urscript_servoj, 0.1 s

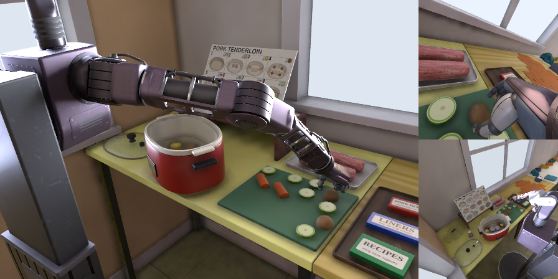R joints 69 70 -115 63 53 -20 100, 473 -561 50, 22 17 -96, 51 -86 -4, 37, tips 13 5 105, 13 74 105, 5 37 62, -8 33 56, -18 33 50. Torso joints 802. Base. Camera -389 -758 628, 73 54 -43, 56 -82 -8
servoj([1.2030, 1.2180, -2.0084, 1.0946, 0.9262, -0.3524, 1.7464])
rq_move(137)
set_thumb([0.013, 0.005, 0.105])
set_index([0.013, 0.074, 0.105])
set_middle([0.005, 0.037, 0.062])
set_ring([-0.008, 0.033, 0.056])
set_little([-0.018, 0.033, 0.050])
set_torso([0.802])
set_base([0.000, 0.000, 0.0000])

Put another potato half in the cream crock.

servoj([1.1356, 1.1725, -1.9927, 1.0271, 0.9028, -0.3106, 1.7958])
rq_move(157)
set_thumb([0.013, 0.009, 0.105])
set_index([0.013, 0.067, 0.105])
set_ring([-0.008, 0.033, 0.055])
set_little([-0.017, 0.033, 0.050])
